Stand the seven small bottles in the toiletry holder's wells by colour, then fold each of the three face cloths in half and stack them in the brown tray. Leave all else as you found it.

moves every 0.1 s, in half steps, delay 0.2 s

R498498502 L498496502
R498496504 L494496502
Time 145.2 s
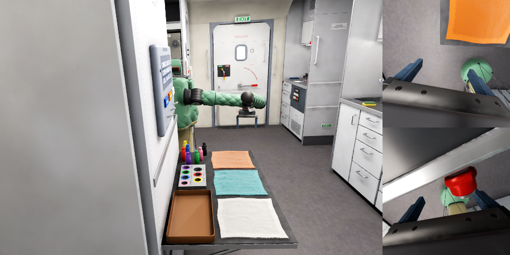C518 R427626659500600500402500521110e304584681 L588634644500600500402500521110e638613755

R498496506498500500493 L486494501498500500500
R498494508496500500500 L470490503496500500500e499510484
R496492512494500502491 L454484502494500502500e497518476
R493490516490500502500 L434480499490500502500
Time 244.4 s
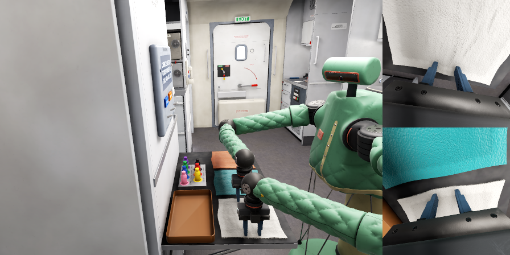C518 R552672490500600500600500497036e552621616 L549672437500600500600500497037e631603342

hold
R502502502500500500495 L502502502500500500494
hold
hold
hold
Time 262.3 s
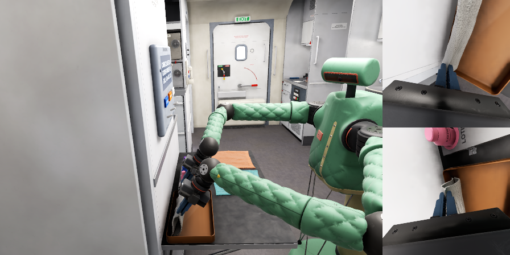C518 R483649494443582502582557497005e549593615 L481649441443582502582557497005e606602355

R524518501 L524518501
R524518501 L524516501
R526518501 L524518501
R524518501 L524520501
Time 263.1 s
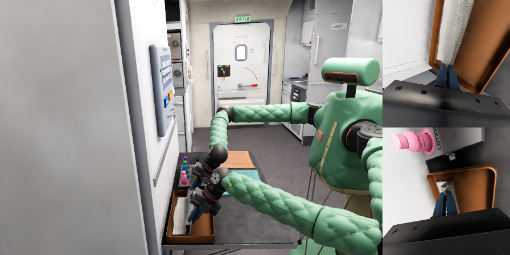C518 R493659494443582502582557497005e550598616 L491659440443582502582558497005e612606351

R522520501 L522520501e504502498
R520520503 L520518501e502504500
R518518503 L518516501
R516518501 L516518503
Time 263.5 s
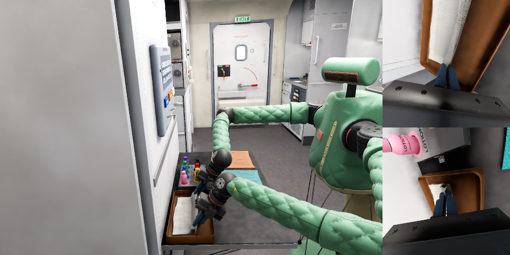C518 R497664494443582502582557497005e550601617 L495664440443582502582557497005e615606350

R514514501 L514514503
R512510502 L512510500
R510508502 L510508500
R508506502 L508504502
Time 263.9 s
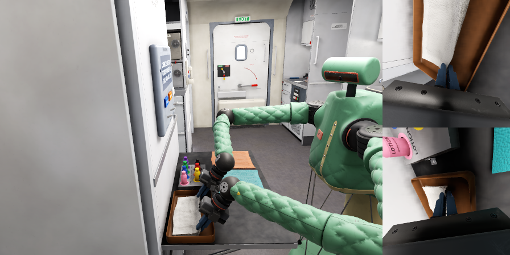C518 R499667494443582502582557497005e550603617 L498667440443582502582557497005e617608349

R506504502 L506502502
R504500502
hold
hold
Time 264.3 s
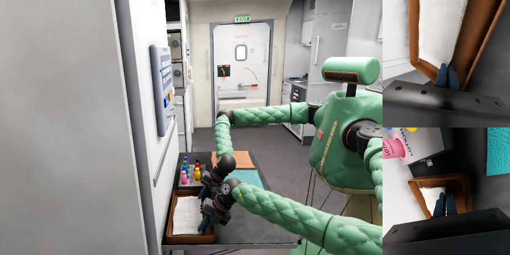C518 R500669494443582502582557497005e550604617 L499669440443582502582557497005e617608349

R502496500500500500515 L502496502500500500515
hold
R502496502
hold
hold
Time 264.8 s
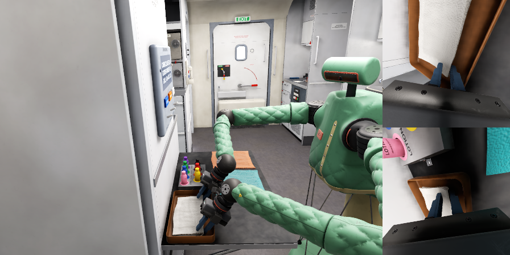C518 R500669494443582502582557497020e550604617 L499669440443582502582557497020e617608349

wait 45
R504496502 L504494500
R506492502 L506492500
R510486500 L510488502
R512482500 L514484503
R516480501 L516480501
R518478501 L516476501
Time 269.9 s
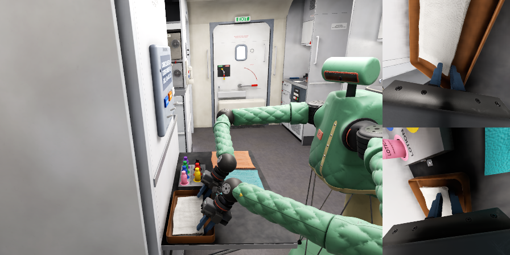C518 R502667494443582502582557497020e550603617 L500667440443582502582557497020e618607348

R520476501 L520474501
R522472503 L524472501
R528470501500500498500 L526470503500500498500
R530470499500500494500 L530470501500500494500
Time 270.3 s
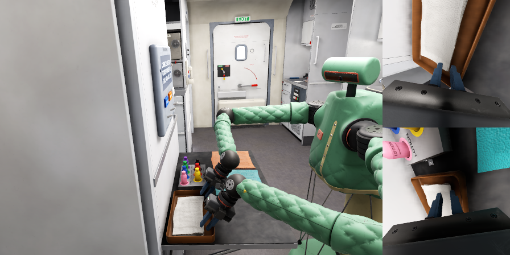C518 R506662494443582502582557497020e550601618 L504662440443582502582557497020e621606347

R530472501500502492500 L532472501500500490500
R530474501500500490500 L530472501498500490500
R530476501498500488500 L526474501498500490500
R526476501498500490500 L526476501500500490500
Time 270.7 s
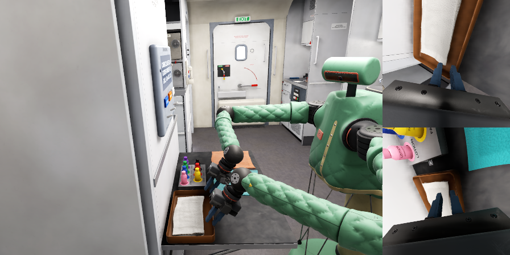C518 R512656493447585502585553497020e550598618 L510656440448585502585552497020e624603345

R524478501500500490500e498492494 L526480503500500490500
R522480501500500492500 L524482501498500490500e494488502
R520482501500500492500 L520482501500500492500
R520484503500500492500 L518482501500500492500
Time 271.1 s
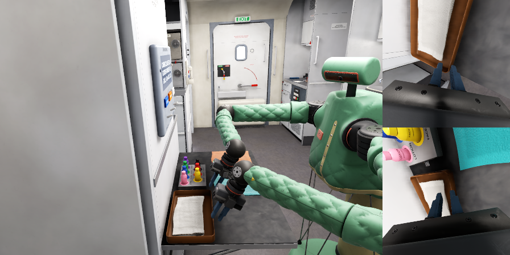C518 R517652493453588502588547497020e550596618 L515653440453588502588547497020e625601345

R518486503498500494500 L516484501498500494500
R514488501498500496500 L514486503498500494500
R510490500500500496500 L510490502500500496500
L506494502
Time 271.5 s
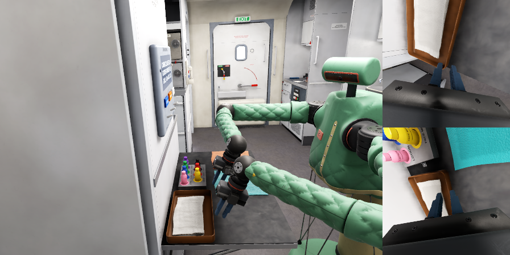C518 R521650493458591501591542497020e550595619 L519650439459591501591541497020e625599345

hold
hold
R507498514500500498500 L508496512500500498500
R515500527500500496500 L513498527500500496500
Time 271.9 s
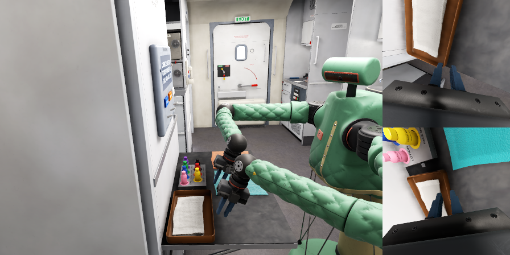C518 R521649493459591501591541497020e550595618 L519649439459591501591541497020e625599344

R520502539498500492500 L518500539498500492500
R524502549498500490506 L522502549498500490505
R530504561498500488500 L528504563498500488500
R533506569501500486512 L533504569501500486511
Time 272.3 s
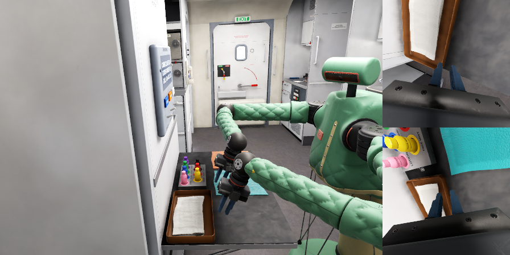C518 R525650501464593501593536497020e552596626 L523650447464593501593536497020e620600347

R537506578501500484500 L535506577501500484500
R539504580501500482506 L537506580499500482506e430504541
R539506580499500482500 L539506580499500482500e430500545
R539506580499502482506 L539506582501500484506e432502547
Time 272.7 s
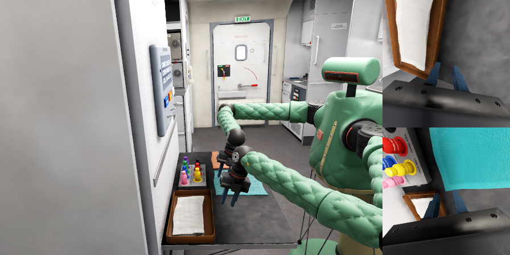C518 R531652515474596501596526497038e557599642 L529652461474597501596526497037e607601354

R541508580501502482500 L537506582501500484500
R539506578501500484505 L537504580499500482506
R539506580501500484500 L537506580499500482500
R539506580501500482500e543508570 L539506580501500484500
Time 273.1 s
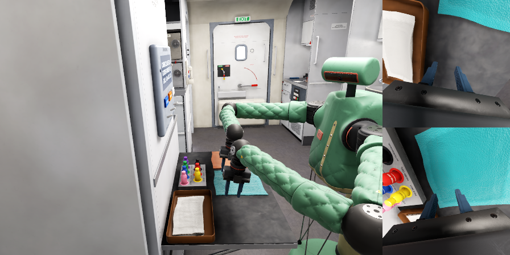C518 R541654534488599500599512496048e566602658 L538654480488599500599512497049e593601365

R537506578499500484500e545504566 L537506578501500486500
R535508571498500488500e546512560 L533508571500500490500
R533516565e544514554 L531516565500502494500
R528524553e538518544 L526524553
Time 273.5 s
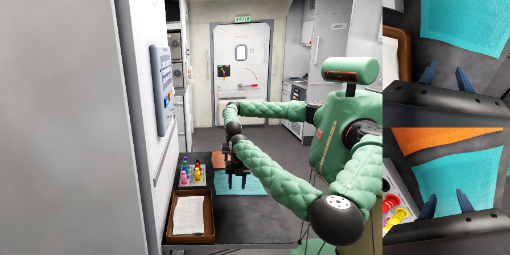C518 R549656551499600499600501496048e576603674 L546656497499600500600501497049e581603376

R519534537e527524527 L519536537
R511538522 L511538524
R508536510 L508536512
R506530506 L504532504
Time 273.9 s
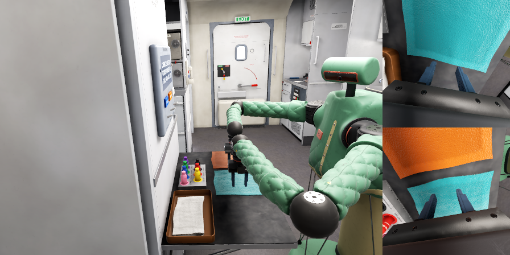C518 R553662559500600499600500496048e584606682 L550662506500600500600500496049e575607383

R504524502 L502524500
R502520500 L502518500
R500514498 L502512500
R502510500 L502512500
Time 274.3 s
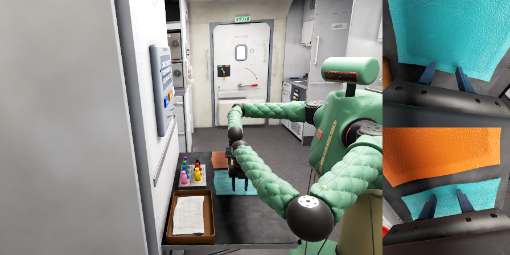C518 R553669560500600500600500496048e585610682 L550669507500600500600500496049e575611384

R502508500 L502508498
R502506500 L502506498
R502504500
R502504498 L502504500
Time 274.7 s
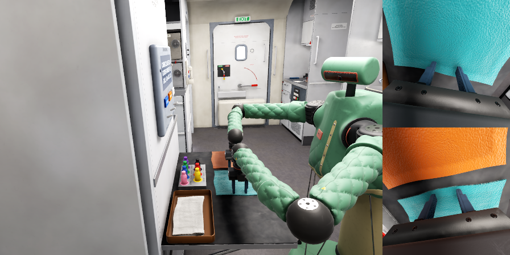C518 R553672561500600499600500496048e585611682 L550672507500600500600500496049e576612384

hold
hold
hold
R502504498500500500497 L502502498500500500497
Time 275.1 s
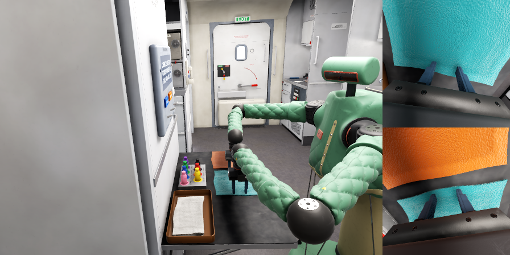C518 R553672560500600500600500496048e585611682 L550672507500600500600500496049e575612384

hold
hold
hold
R502502500500500500494 L502504498500500500494
hold
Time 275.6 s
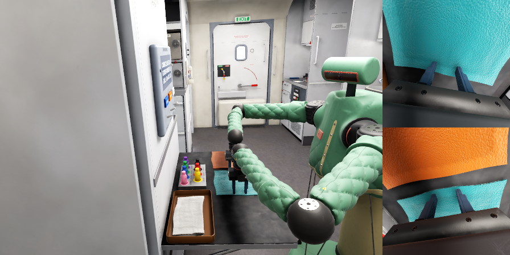C518 R553672560500600500600500496047e584611682 L550672507500600500600500496047e576612384

hold
hold
R502504498500500500494 L502502498498500500494
hold
hold
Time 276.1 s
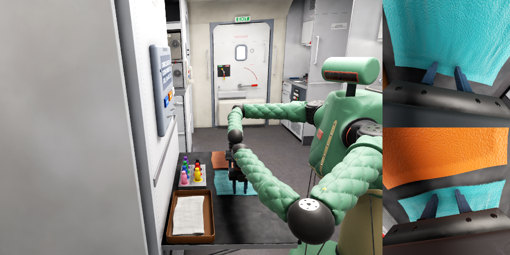C518 R553672560500600500600500496036e584611682 L550672507500600500600500496037e576612384

hold
R502502500500500500494 L502504500500500500494
hold
hold
hold
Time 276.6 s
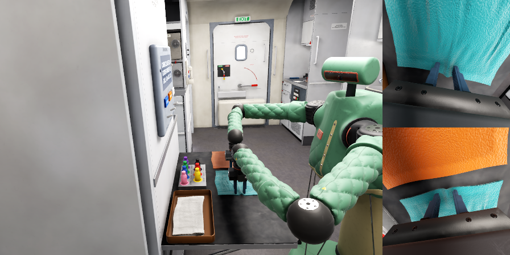C518 R553672560500600500600500496031e584611682 L550672507500600500600500496032e575612384

R502504500500500500494 L502502498500500500494
hold
hold
hold
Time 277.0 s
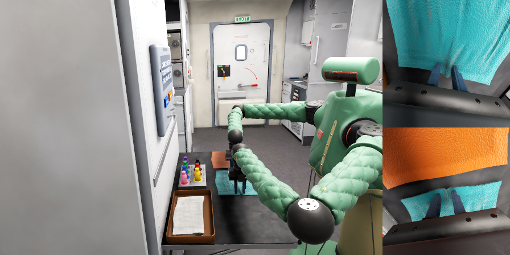C518 R553672560500600500600500496026e585611682 L550672507500600500600500496027e576612384

R502502500500500500494 L500504500500500500494
hold
R502504500 L502502500
hold
R502502500500500500494 L502504500500500500494
hold
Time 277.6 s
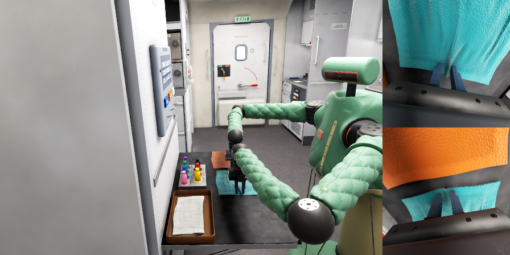C518 R553672560500600500600500496016e585611682 L550672507500600500600500496017e576612384

hold
hold
R502504500500500500495 L502502498500500500494
hold
hold
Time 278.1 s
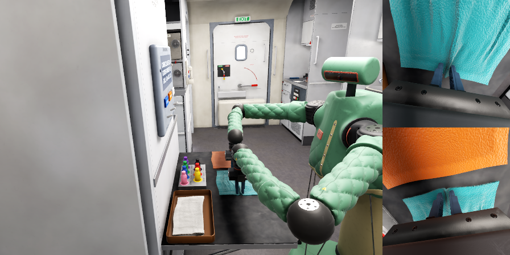C518 R553672560499600500600501496013e585611682 L550672507500600500600500496012e576612384

hold
R502504500500500500495 L500502500498500500496
hold
hold
hold
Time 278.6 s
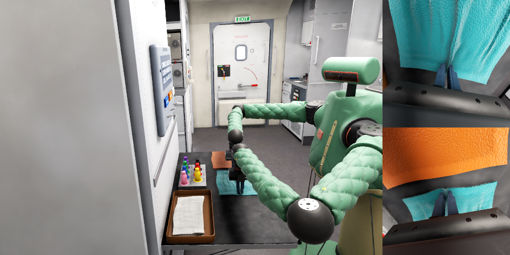C518 R553672560499600500600501496007e585611682 L550672507500600499600500496008e575612384

R502504500500500500497 L500502500500500500497
hold
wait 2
R500504500500500500497 L500502500500500502497
hold
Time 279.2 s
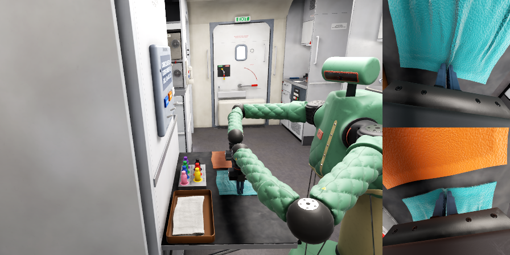C518 R553672560499600500600501496005e585611682 L550672507501600499600499496005e575612384

hold
R500498500 L500498500
R500494500 L500492500
R502486500 L500486500
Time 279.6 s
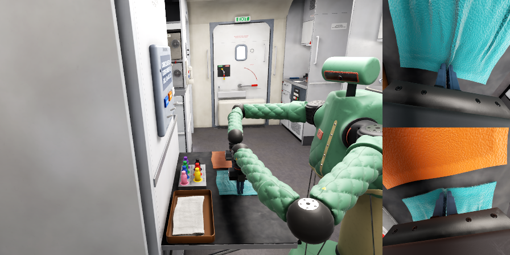C518 R553672560500600500600500497005e585611682 L550672507500600499600500496005e575612384

R502478500 L500478500e496488502
R502472500 L502472500e496482500
R504468500 L504468500
R502462500 L504464500
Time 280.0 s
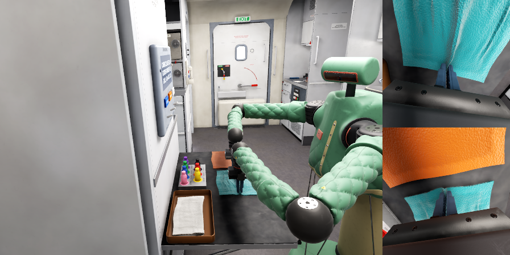C518 R553668560500600499600500496005e585609682 L550668507500600500600500496005e575609384

R502462500e494478496 L502462498
R502458500502500498500 L502458498
R502458500 L502458500
R502458500 L502456500
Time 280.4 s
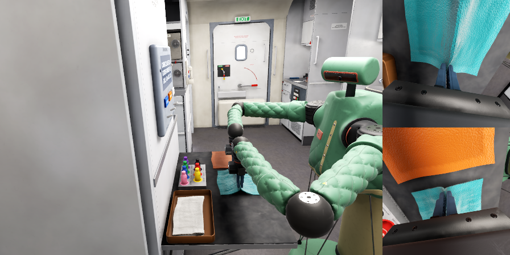C518 R553661560499600500600501497005e584604682 L550661507500600500600500496005e575606384

R502456500 L502458500
R502456500 L502458500
R502460500 L502458500
R502462500 L502462500
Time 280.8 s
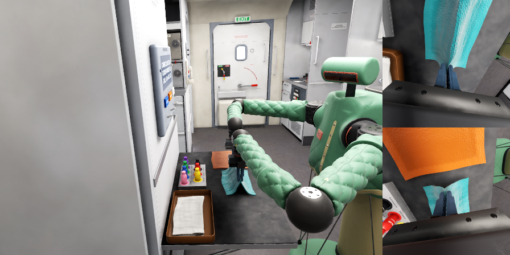C518 R553651560500600500600500496005e584600682 L550651507500600499600500496005e574601384

R502464498 L502466500
R502468498 L502468500
R502472500 L502470500
R502472500e496498498 L502472500e498486502
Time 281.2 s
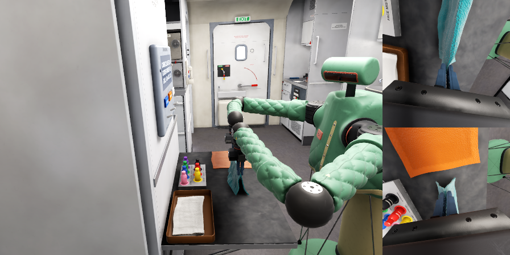C518 R553644560500600500600500496005e583597682 L550644507500600499600500496005e574598384

R502474500 L502476500
R502478500e498490500 L502478500
R502482500e498486498 L502482500
L502488500
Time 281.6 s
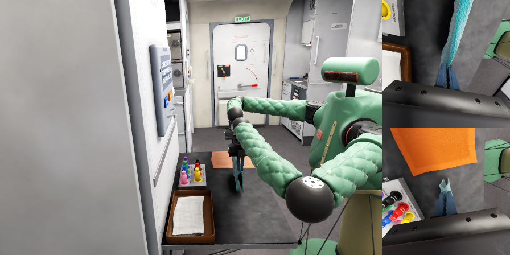C518 R553638560500600500600500496005e583594682 L550639507500600499600500496005e574594384

hold
hold
hold
hold
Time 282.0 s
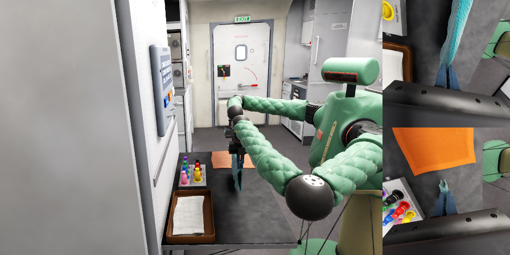C518 R553637560500600500600500496005e583593682 L550637507500600499600500496005e574594384

hold
R504496498 L502498498
R504498498 L502500496
hold
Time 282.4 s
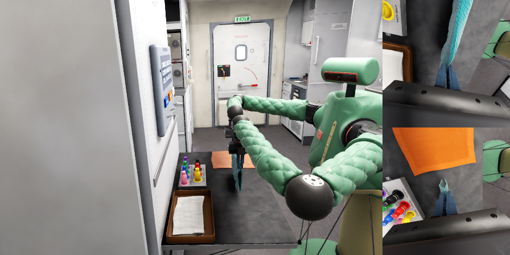C518 R553637560500600500600500496005e583593682 L550637507500600499600500496005e574594384

hold
hold
hold
hold
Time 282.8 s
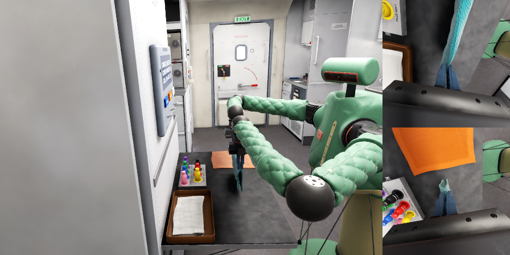C518 R554638560500600500600500496005e583593682 L550638506500600499600500496005e574594384

hold
R500492494 L502492494
R500484490 L500486490
R501480484 L501480484
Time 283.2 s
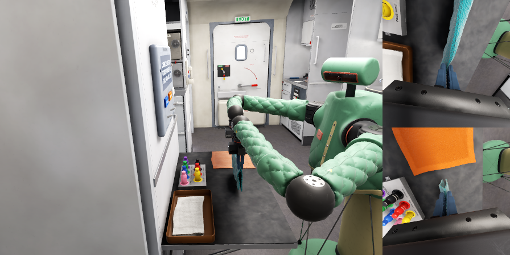C518 R553637560500600500600500496005e583593681 L550637506500600499600500496005e574594384

R499478478 L499476478
R497478472 L497476472
R493478466 L495476466
R490480458 L492480458
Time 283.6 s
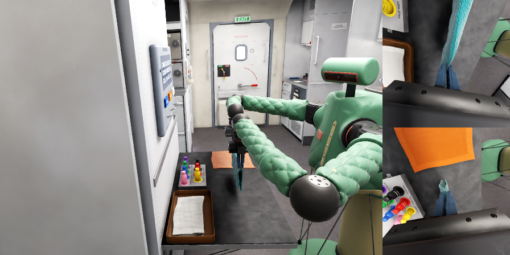C518 R553634556500600500600500496005e579591677 L549634502500600499600500496005e577592380

R488484449 L488486451
R486490441 L486492443
R484496437 L484496437e540500462
R481496435 L483496433
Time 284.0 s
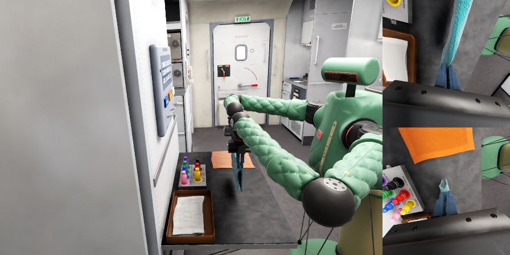C518 R549630544500600500600500497005e571589667 L546630491500600500600500496005e585592372

R481496431 L481496431
R481496431e463496432 L481498431
R481498431 L481496431
R481496429 L483494431
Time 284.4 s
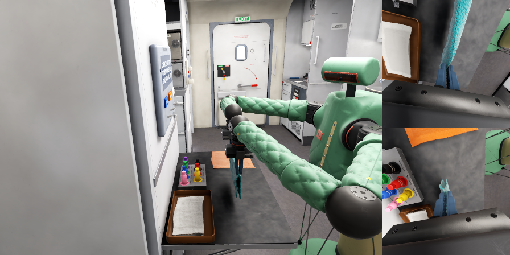C518 R545630529501600501600500496005e563588652 L542630475500600500600500496005e595592363

R481498431 L481496433
R479496431 L479496431
R477496433498500502500 L477496433
R471496435500500512500 L470496437500498510500
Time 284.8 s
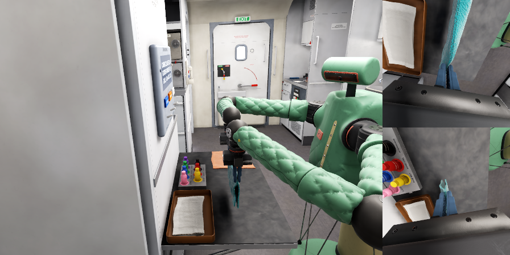C518 R539630513500600501600500496005e556587637 L537630460500600500600500496005e605593356

R462496440499500520500 L464496441499498520500e541504474
R454496448499500524500 L458496446501500524500e537504477
R448498458499500526500 L448496456501500526500e525504487
R439498468501500528500 L439498466499500526500
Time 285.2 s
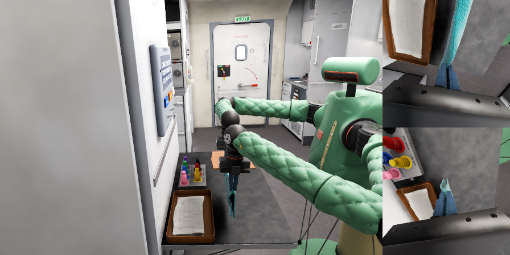C518 R532630501491600500600509496005e552584624 L530630447491600500600509497005e614594350

R433498479501500528500 L435498477499500526500
R428496489501500528500 L430496487501500528500
R428498497499500526500 L430498493501500528500
R430496501499500526500 L432496499501500526500
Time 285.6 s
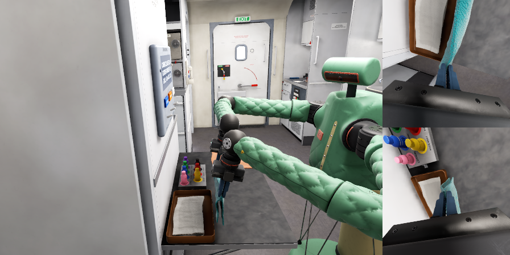C518 R516630493470595502595530497004e551581618 L514631440470595501595530497005e616595349

R432498505501500526500 L434498503501500524500
R436498505501500524500 L436498505499500524500e475506513
R442498506499500522500e498496490 L442498504499500522500
R444500506499500522500e498498492 L446498504501500522500
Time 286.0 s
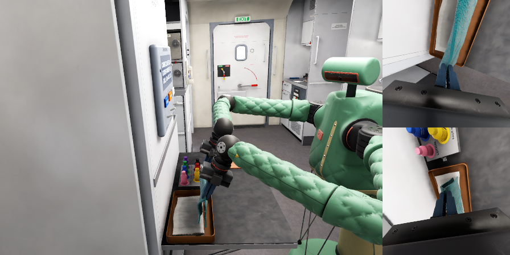C518 R501631493453588502588547497004e551580617 L499631440454589501589546497005e613597351

R450500504501500518500e496508488 L452502504501500518500
R454506504502500510500 L454506504500500512500
R458508504500500504500 L456508504
R462510507 L464508505
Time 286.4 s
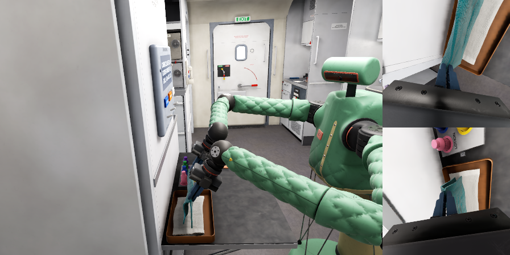C518 R490631494444583502582556497004e550579616 L488632440444583502583556497005e609598353

R466510505 L468508505
R472508505 L472508501
R476508503 L474508501
R478506503 L478506503
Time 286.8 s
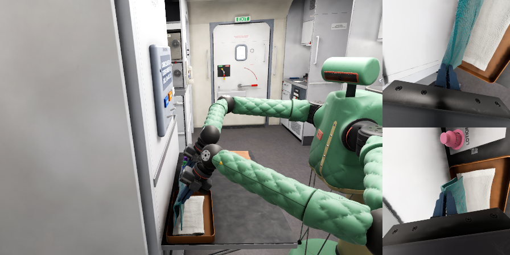C518 R481635494443582502582557497004e550582614 L479635440443582502582557497005e605599356

R482506503 L482506503
R486506503 L486504501
R488504502 L490502502
R492502502 L494502502
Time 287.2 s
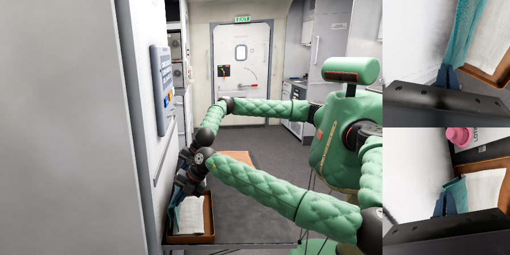C518 R476636495443582502582557497004e550583613 L474637441443582502582557497005e602600358

R496500502 L496500502
L498498502
hold
hold
